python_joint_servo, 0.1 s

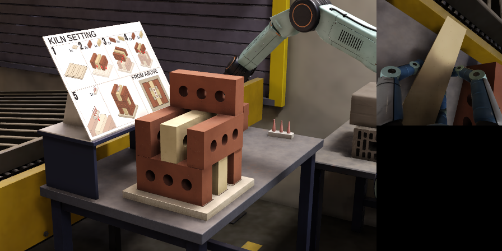R joints 9 51 72 56 13 25, 744 -80 75, 65 6 -76, 10 -99 0, 43, tips 0 -42 146, 16 17 142, -15 17 142. Torso joints 198. Base. Camera -407 1524 633, 57 -77 -29, -80 -60 0
arm.servo_j([0.154, 0.882, 1.254, 0.975, 0.222, 0.433])
arm.gripper.move(0.043)
arm.move_thumb(0.000, -0.042, 0.146)
arm.move_index(0.016, 0.017, 0.142)
arm.move_middle(-0.015, 0.017, 0.142)
torso.move(0.198)
base.move(0.000, 0.000, 0.000)

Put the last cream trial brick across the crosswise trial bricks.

arm.servo_j([0.167, 0.876, 1.242, 0.990, 0.272, 0.374])
arm.gripper.move(0.024)
arm.move_thumb(0.000, -0.001, 0.129)
arm.move_index(-0.003, -0.006, 0.128)
arm.move_middle(0.005, -0.007, 0.126)
